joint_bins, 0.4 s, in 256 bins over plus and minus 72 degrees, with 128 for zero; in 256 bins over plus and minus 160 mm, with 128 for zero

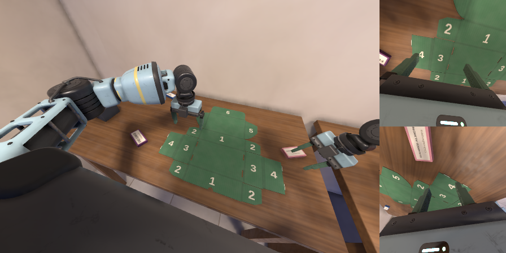R joints 80 51 -53 86 88 -87 77, 543 -299 94, 1 38 -93, -75 -61 -26, 60. L joints 105 35 -82 92 85 -91 56, 535 167 131, 0 -5 -100, -1 -100 5, 110. Torso joints 433. Base. Head 20 48. Camera 174 27 541, 63 23 -74, 34 -94 0

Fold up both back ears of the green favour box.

146 114 109 119 126 125 114 139 128 128 128 128 128 128 128 255 127 128 128 128 128 128
